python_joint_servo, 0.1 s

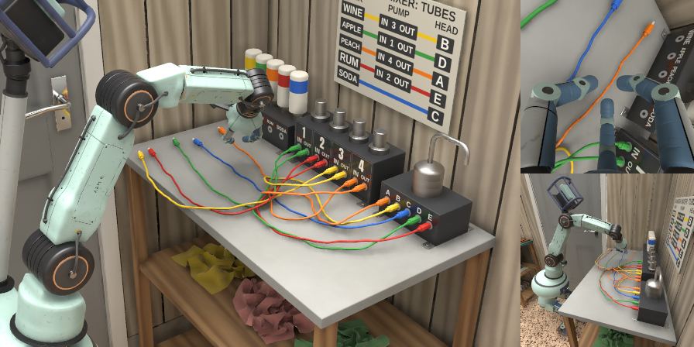R joints -4 11 82 40 63 -23, 567 180 93, 20 60 -78, 95 9 31, 27, tips 0 -21 146, 18 11 146, -19 11 146. Torso joints 25. Base. Camera -453 -1343 975, 51 71 -48, 82 -58 1
arm.servo_j([-0.067, 0.185, 1.429, 0.691, 1.105, -0.399])
arm.gripper.move(0.027)
arm.move_thumb(0.000, -0.021, 0.146)
arm.move_index(0.018, 0.011, 0.146)
arm.move_middle(-0.019, 0.011, 0.146)
torso.move(0.025)
base.move(0.000, 0.000, 0.000)

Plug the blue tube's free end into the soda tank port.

arm.servo_j([-0.140, 0.230, 1.406, 0.744, 1.119, -0.474])
arm.move_thumb(0.000, -0.022, 0.146)
